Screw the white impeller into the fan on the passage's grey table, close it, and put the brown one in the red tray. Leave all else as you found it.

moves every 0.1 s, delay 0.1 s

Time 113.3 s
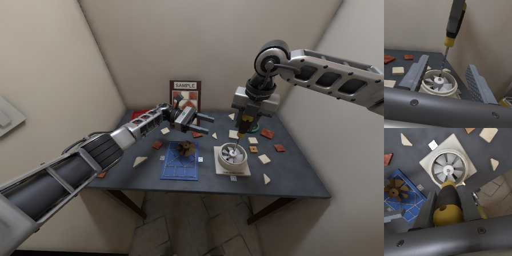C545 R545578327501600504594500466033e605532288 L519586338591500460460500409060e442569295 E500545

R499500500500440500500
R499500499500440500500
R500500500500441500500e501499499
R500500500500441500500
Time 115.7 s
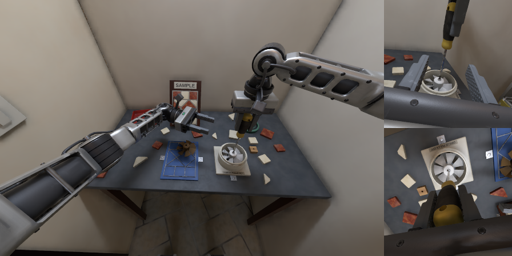C545 R544579327500600497402500519033e604534289 L519586338591500460460500409060e442569295 E500545

R500503501500556500500 Le499497501
R500503501500556500500
R500503500500556500500
R500503500500556500500
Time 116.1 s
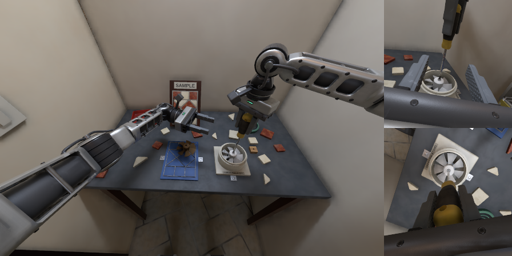C545 R544580327497600498446500584033e605533288 L519586338591500460460500409060e442568296 E500545

R500503501500556500500
R501503501500556500500
R501503501500556500500
R501503501500556500500
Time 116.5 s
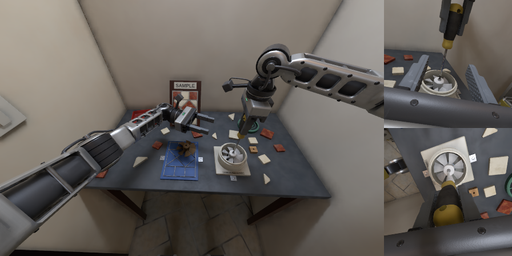C545 R544580327496600500523501597033e606533287 L519586338591500460460500409060e442568296 E500545

R501503500500556500500
R501503500501556499500
R501503500500556499500
R501503501500556500500
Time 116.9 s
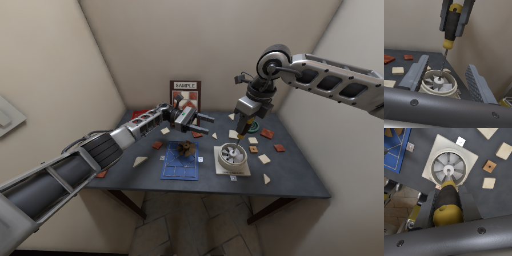C545 R544580327498600503586501551033e606534287 L519586338591500460460500409060e442568296 E500545

R501503501500552500500
R501503500500534500500
R501503500500515500500
hold
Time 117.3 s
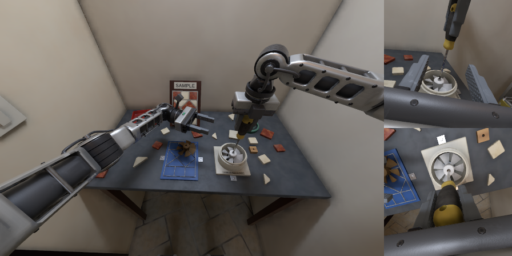C545 R544580327500600503599501489033e605534287 L519586338591500460460500409060e442568296 E500545

hold
R501498501500501499500
R501494501500496499500 L504499499500500499494
R501491500500476499500 L521490491497500493500
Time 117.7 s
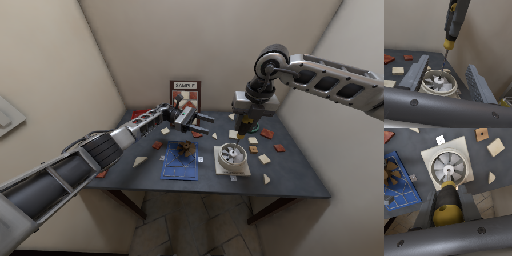C545 R544579327500600503599501487033e605534287 L519586338591500460460500409060e442568296 E500545

R500491499500454500500e500494500 L539481482494500487500
R499493499499444500500e502493499 L546481479494500486500
R499494500499442500500 L543486481495500489500
R499494500500441500500 L538493484497500494500
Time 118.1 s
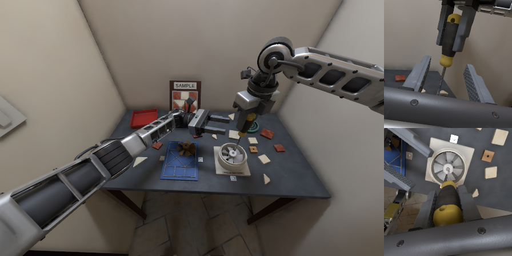C545 R544576327498600502581500559033e605532287 L537579330589480460459500409054e451573292 E500545

R500494500500445501500 L532497486499500498460
R500497500500465501500 L520500491500500500460
R500499500 L507500497500500500460
L500500499500500500473
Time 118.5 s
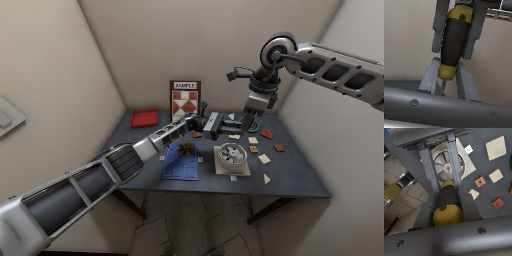C545 R545574327497600500542501591033e605532287 L546578326589478461460500408027e456574291 E500545

R498499500501498500523 L500500499
hold
R500500500
hold
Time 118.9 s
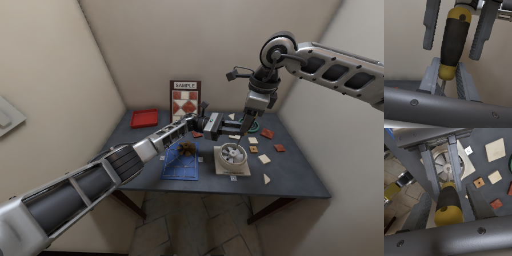C545 R544574327497600501540500592056e605532287 L546579326589478460459500409026e456575291 E500545

L496500502
L478500510
R502502502500503500490 L460501518498500502500
R511511516503515499500 L458505519491502512500
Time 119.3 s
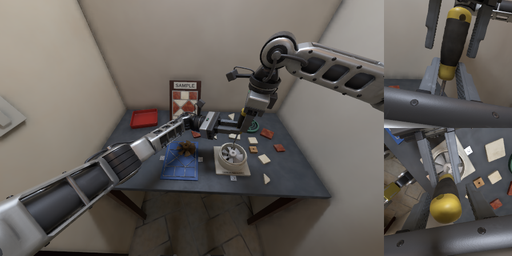C545 R544574327497600501540500592056e605532287 L540579329589478461460500409026e454574291 E500545

R521521532507527498500 L467510515484504523500
R528527539508533498500 L472513513479504529500
R529528540509534499500 L472514513478502530500
R528527540510535500500 L470515513478500530500
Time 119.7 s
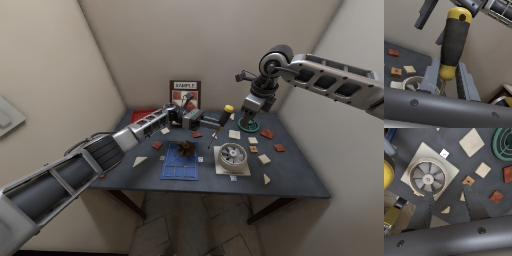C545 R553583340501599510572492569046e606534286 L526583335591499459462464415026e443570295 E500545

R527527540511535501500 L470514513478497530500
R527527540512534503500 L470514513479495530500
R528526540512534504500 L471513513479493529500
R528526540512534505500 L470514514480491529500
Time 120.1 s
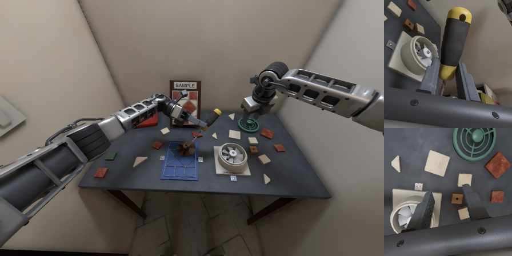C545 R565594357508597523596487524046e605540287 L513589341588526460490428431026e435562299 E500545

R527527540513533505500 L470514514480489529500
R526527539513531506500 L469513514481487529500
R524528537512527506500 L469513514482486529500
R518532531509518504500 L468513515483484529500
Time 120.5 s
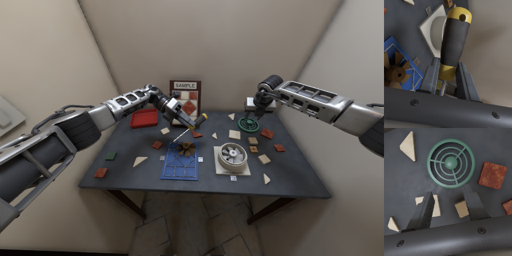C545 R577606373514593535597495476046e601546289 L500595347578551463534417456026e432554301 E500545

R511534523505509502500 L469512515484482528500
R505523512 L468512514486480528500
L468512514487478527500
R500500501501500500500 L468512514489477527500
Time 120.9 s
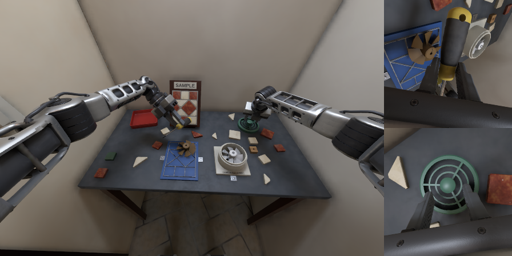C545 R581617381516591538593499464046e593552292 L486600353561573468574433489026e431547303 E500545

L468512514490476526500
L467512515492474525500
L466511514494473525500
L463510513496473524500
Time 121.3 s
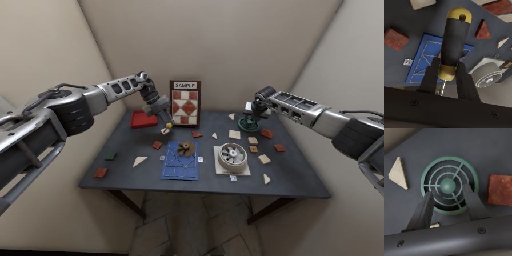C545 R581617381516591539593500464046e593552292 L472606359541588476590466528026e432543304 E500545

L460509511497472524500
L457508509499471523500
L454507507501470522500
L450507504503470521500e480488497
